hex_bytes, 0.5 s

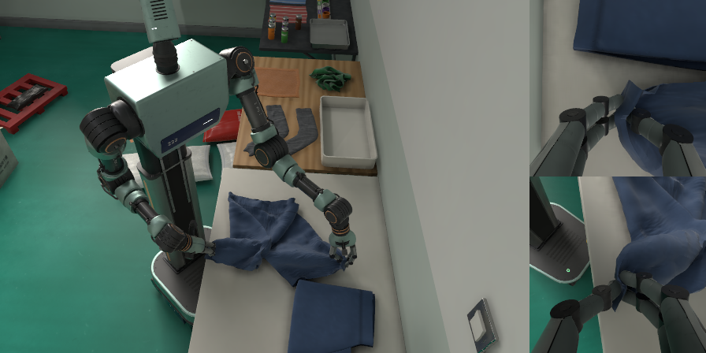R -191 1260 771, 38 86 34, 92 -34 -18, 0, tips 0 -3 144, 12 10 146, -12 9 146. L 303 1264 734, 23 94 -23, -97 25 4, 0, tips 0 12 145, 12 -1 147, -12 0 146. Base. Camera 1336, 1 74 67, 100 -1 0

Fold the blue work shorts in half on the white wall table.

8148157B7800800800FFF8008008008008008008008008007F17DD7A6800800800FFF800800800800800800800800800800800800
